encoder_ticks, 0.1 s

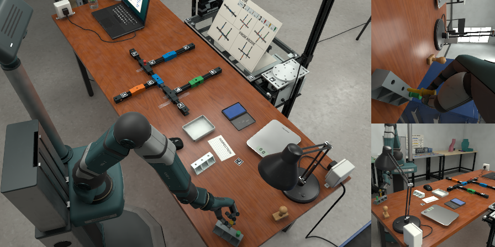R joints 24 27 135 -37 -58, 517 -222 93, 23 -66 -72, 95 32 0, 0, tips 16 35 124, 16 56 125, 6 44 70. Torso joints 548. Base. Camera 237 -612 1277, 16 59 -79, 97 -25 0
2317,2353,3581,1631,1390,0,16,35,124,16,56,125,6,44,70,548,0,0,2048

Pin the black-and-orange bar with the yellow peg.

2279,2288,3606,1672,1389,0,16,46,121,18,44,121,6,44,67,548,0,0,2048
